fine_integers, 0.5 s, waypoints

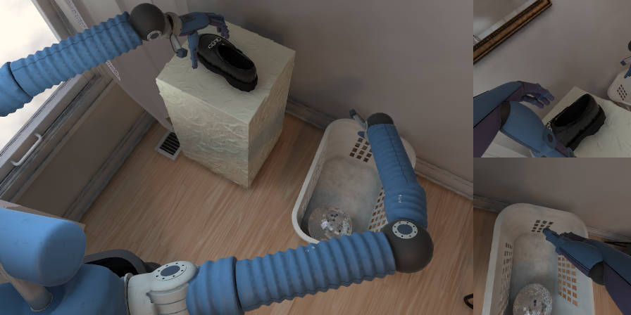R 476 -933 415, -8 49 -87, 14 -86 -50, 47, tips 78 101 98, 36 157 114, 6 170 120, -24 160 116. L 753 -482 838, -3 -26 -97, -51 84 -21, 113, tips 15 23 140, 23 -106 142, 6 -106 142, -11 -107 138. Camera 19 -392 1713, 40 -8 -91, -26 -97 -2
47636,-93304,41501,-26141,-2176,569,4737,7774,10112,9818,3592,15724,11423,584,16975,12031,-2444,15987,11578,75334,-48244,83794,7851,-29165,3697,11333,1475,2268,14042,2260,-10566,14226,587,-10564,14242,-1093,-10729,13792

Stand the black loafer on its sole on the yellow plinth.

done
